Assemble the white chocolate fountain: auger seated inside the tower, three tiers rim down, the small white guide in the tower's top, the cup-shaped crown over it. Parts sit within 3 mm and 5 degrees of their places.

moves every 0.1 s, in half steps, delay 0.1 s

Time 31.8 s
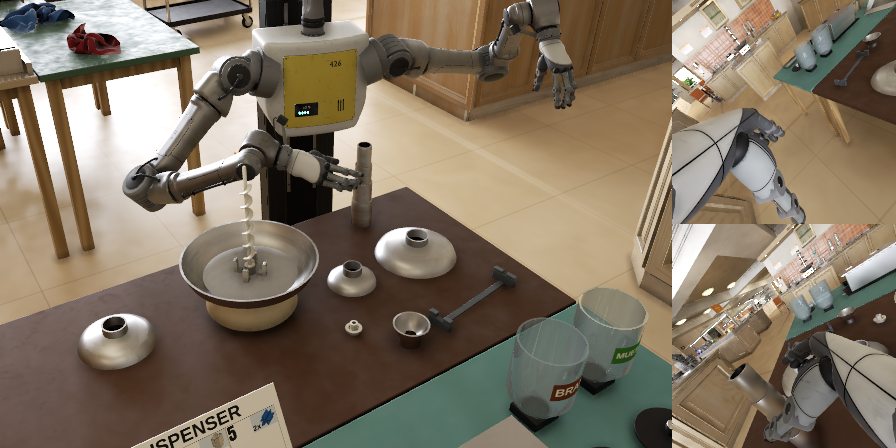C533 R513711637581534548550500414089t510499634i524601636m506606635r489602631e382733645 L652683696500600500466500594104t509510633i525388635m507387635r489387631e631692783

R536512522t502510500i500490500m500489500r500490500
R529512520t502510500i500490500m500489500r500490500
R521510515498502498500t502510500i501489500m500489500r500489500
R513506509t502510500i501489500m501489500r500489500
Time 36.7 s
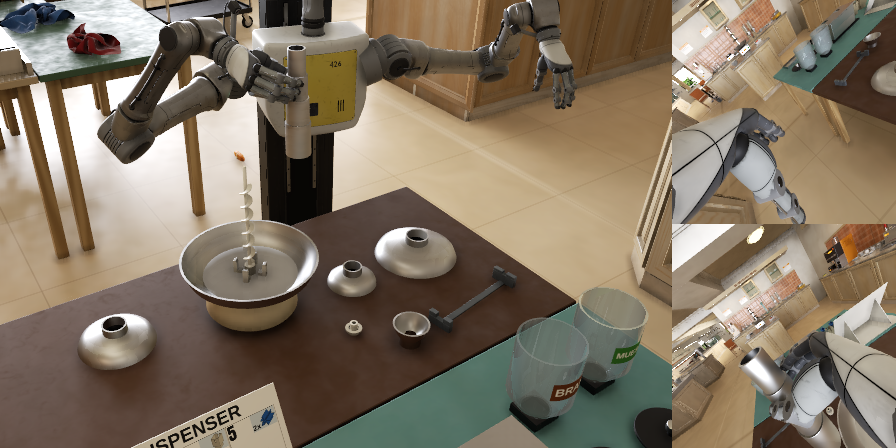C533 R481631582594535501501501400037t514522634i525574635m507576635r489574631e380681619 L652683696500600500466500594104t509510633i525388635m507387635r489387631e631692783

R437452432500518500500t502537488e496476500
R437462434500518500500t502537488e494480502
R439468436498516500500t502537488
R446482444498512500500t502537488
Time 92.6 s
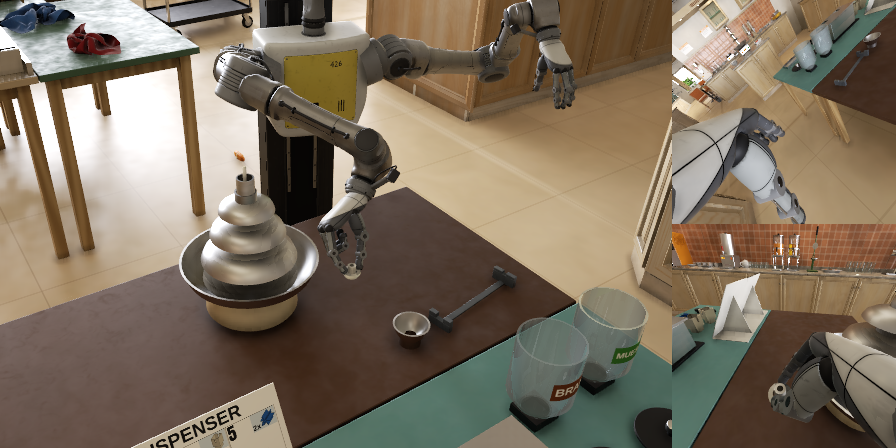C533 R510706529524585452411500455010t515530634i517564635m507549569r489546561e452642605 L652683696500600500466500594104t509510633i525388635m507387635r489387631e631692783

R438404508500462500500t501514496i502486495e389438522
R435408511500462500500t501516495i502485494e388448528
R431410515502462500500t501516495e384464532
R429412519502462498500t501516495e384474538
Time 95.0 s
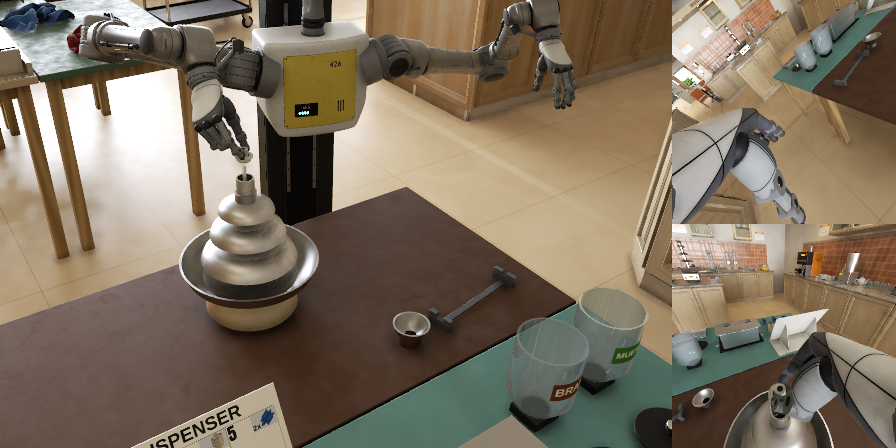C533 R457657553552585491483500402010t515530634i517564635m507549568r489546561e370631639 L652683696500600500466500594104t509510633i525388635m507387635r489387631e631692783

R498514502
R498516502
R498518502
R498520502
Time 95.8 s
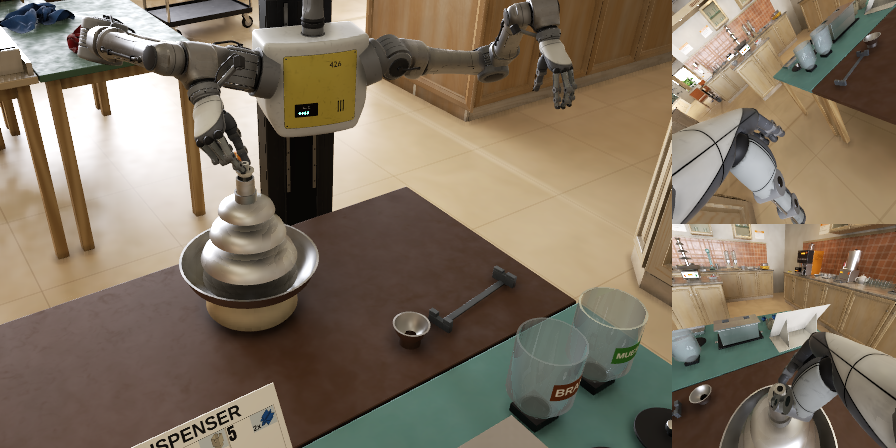C533 R457665553552585491483500402010t515530634i517564635m507549568r489546561e369632640 L652683696500600500466500594104t509510633i525388635m507387635r489387631e631692783

R498510502
R498508500
R498506500
R498506502
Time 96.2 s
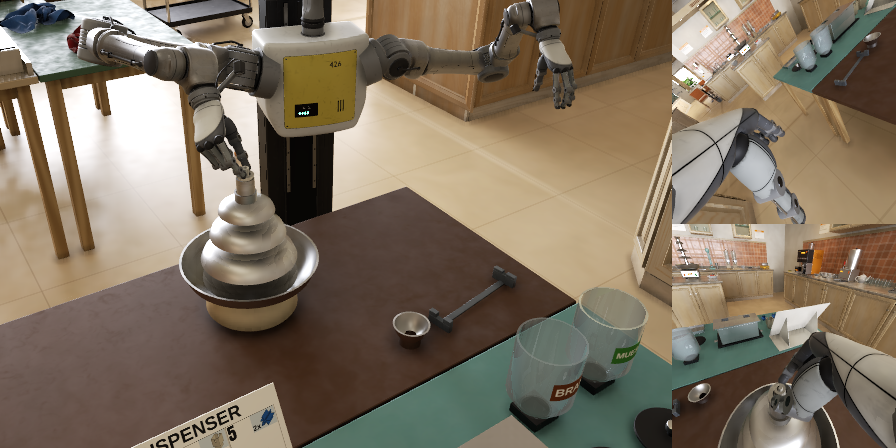C533 R457667553552585491483500402010t515530634i517564635m507549568r489546561e369632640 L652683696500600500466500594104t509510633i525388635m507387635r489387631e631692783

R498506502
hold
hold
Rt500507498
R498502502t498496501i499506502m500500502r500499503
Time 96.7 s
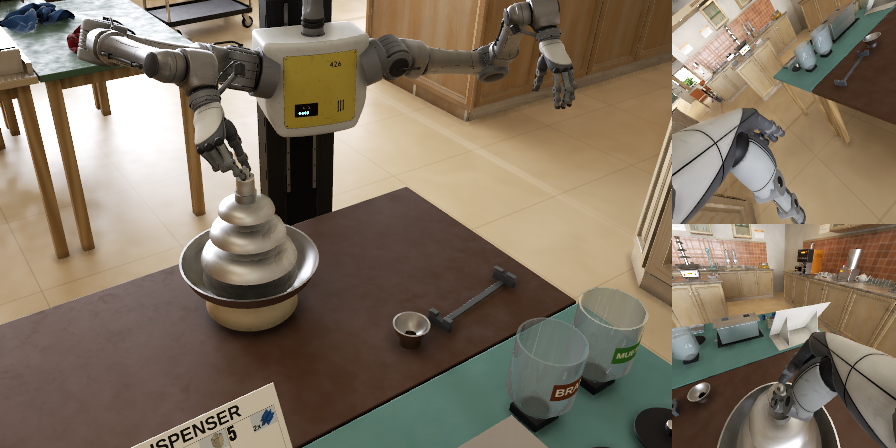C533 R457668553552585491482500402010t515530634i517564635m507549568r489546561e368633639 L652683696500600500466500594104t509510633i525388635m507387635r489387631e631692783

Rt495476502i498529503m500497505r500499506
R496500500t494466501i498542501m500498509r500496508
R494494502t494461497i500537497m500499505r500498507
R490486503t495469493i501520496m500501506r500499505
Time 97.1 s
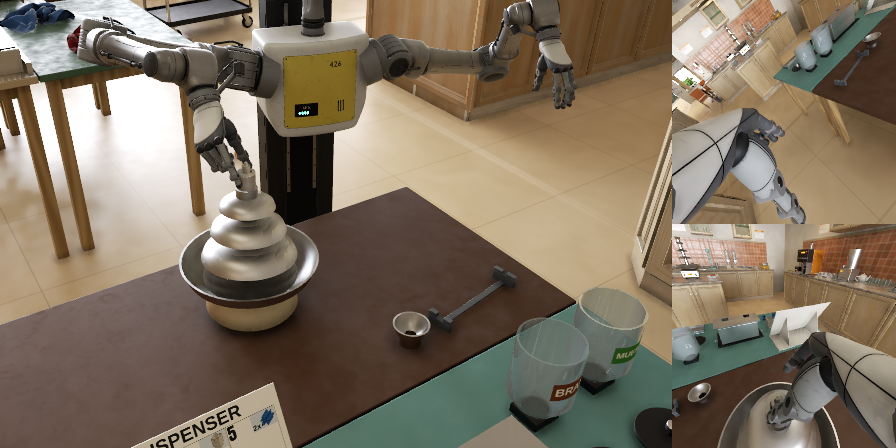C533 R457668553552585491483500402051t511506637i515599637m507546576r489543568e368633640 L652683696500600500466500594104t509510633i525388635m507387635r489387631e631692783

R482470503
R476456506500500500500t500497499
R484458503t500505502
R496466496m500500501
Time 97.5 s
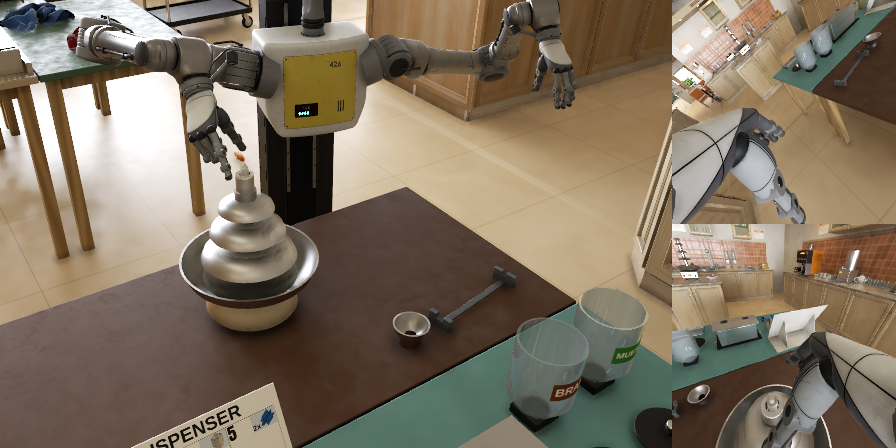C533 R453661554552585491482500402077t508485631i516609635m507547580r489543571e367632641 L652683696500600500466500594104t509510633i525388635m507387635r489387631e631692783

R523480484
R550492472500500502500
R572508465500502504500t500501500
R584520462500504504500e570480443
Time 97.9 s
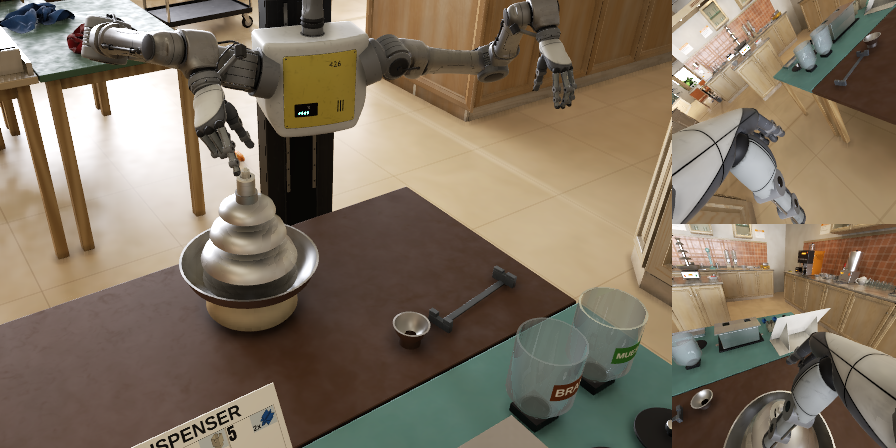C533 R460658549551585492482501402072t509490633i516609635m507547580r489543571e372630637 L652683696500600500466500594104t509510633i525388635m507387635r489387631e631692783

R590532462500506504500
R590540466498506504500
R588550468498506504500
R586556470500506504500
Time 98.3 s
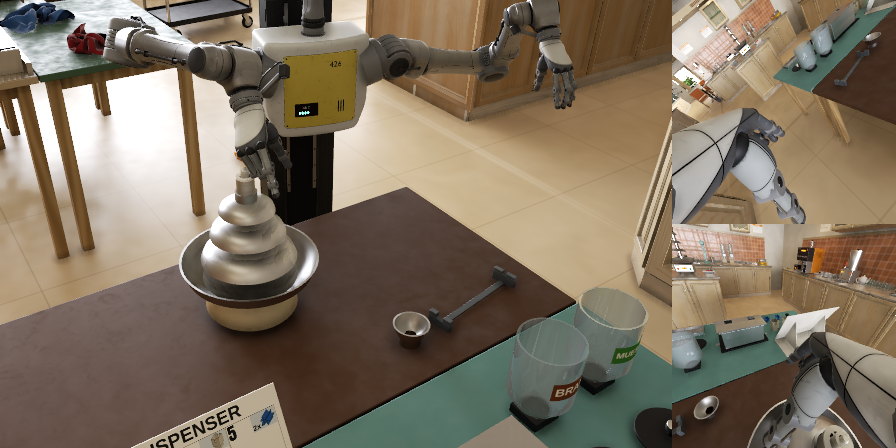C533 R480666541548587491479501402072t509490633i516609635m507547580r489543571e388627624 L652683696500600500466500594104t509510633i525388635m507387635r489387631e631692783

R584560474500506504500
R583564476498506504500
R581566478498506504500
R577568479500506504500e592518466
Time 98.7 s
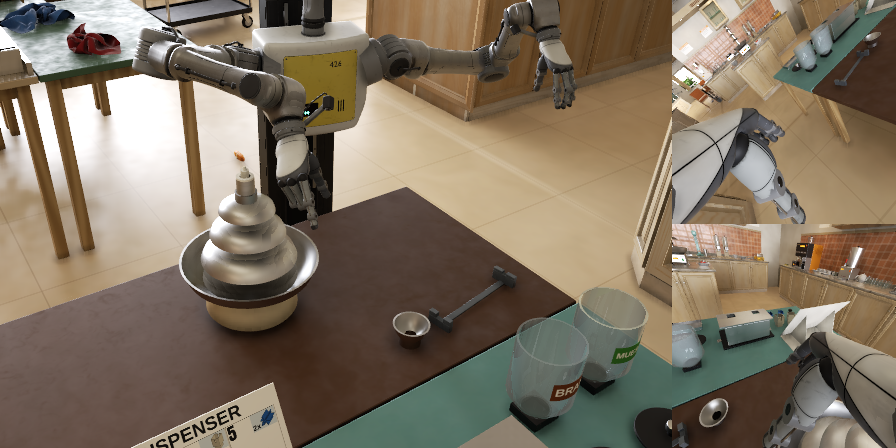C533 R499680535544589490475501403072t509490633i516609635m507547580r489543571e407629614 L652683696500600500466500594104t509510633i525388635m507387635r489387631e631692783

R575572481500506504500
R575574483498506504500
R571578485498506504500
R569580485498504504500
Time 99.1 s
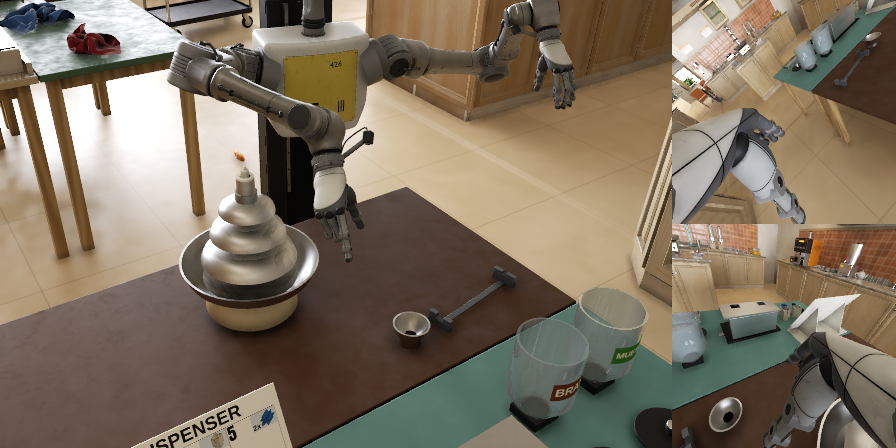C533 R516696530541591489472501404072t509490633i516609635m507547580r489543571e427634607 L652683696500600500466500594104t509510633i525388635m507387635r489387631e631692783

R567580487500504504500
R563582490500506504500
R561586490498506504500
R558588492498504504500
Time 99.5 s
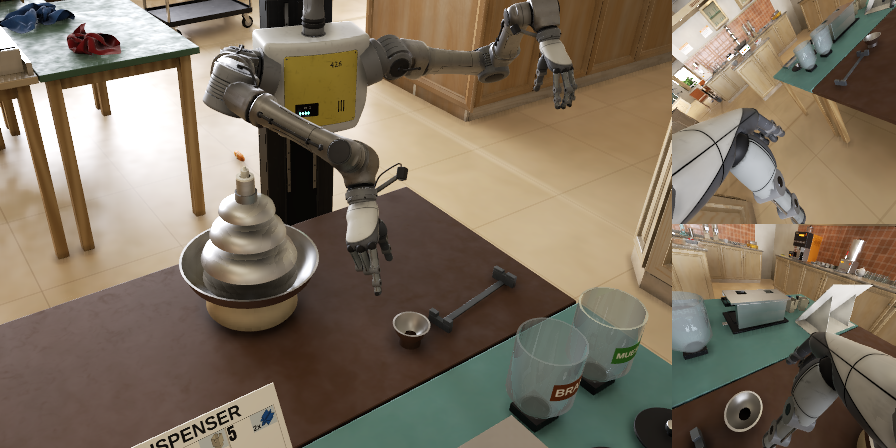C533 R531714527537592489468501405072t509490633i516609635m507547580r489543571e446645603 L652683696500600500466500594104t509510633i525388635m507387635r489387631e631692783

R552582494498504502500
R542574495
R528558496498502500500
R514540499
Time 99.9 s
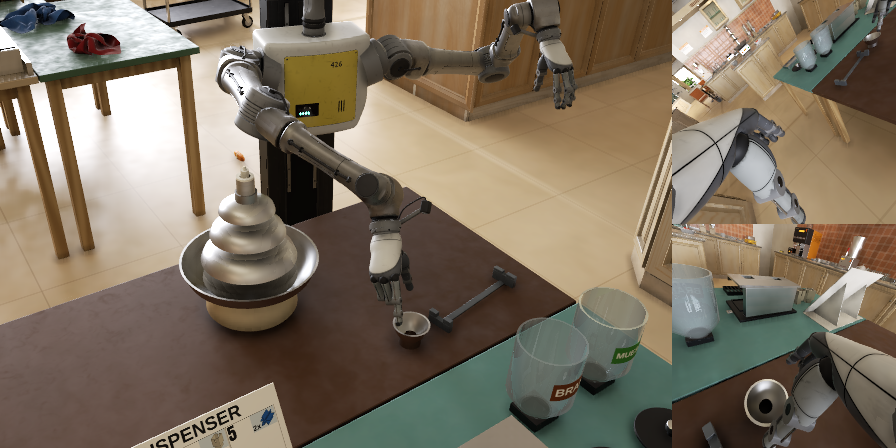C533 R542731526535593488466500406072t509490633i516609635m507547580r489543571e462659604 L652683696500600500466500594104t509510633i525388635m507387635r489387631e631692783

R506520500
R500508500
hold
hold
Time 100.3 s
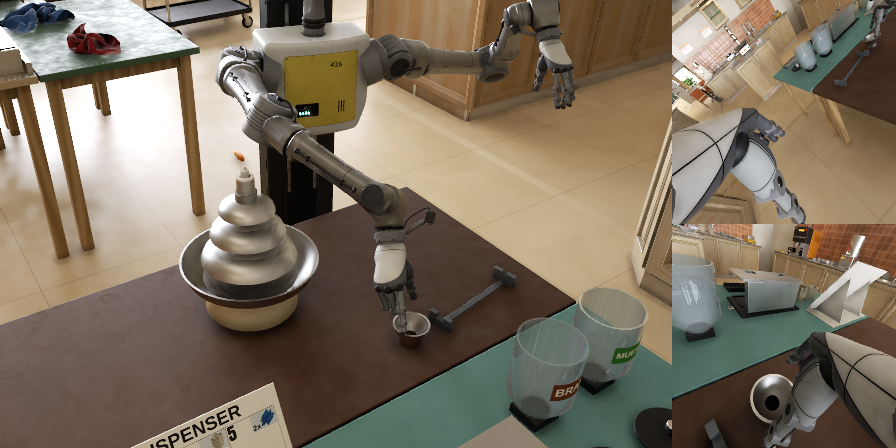C533 R544736525535593487466500406072t509490633i516609635m507547580r489543571e466663605 L652683696500600500466500594104t509510633i525388635m507387635r489387631e631692783

hold
R498510500t501506501i500498500
R502522500t501510501i500494500
R504526500t502512501i500492500
R504526500t502511500i500493499
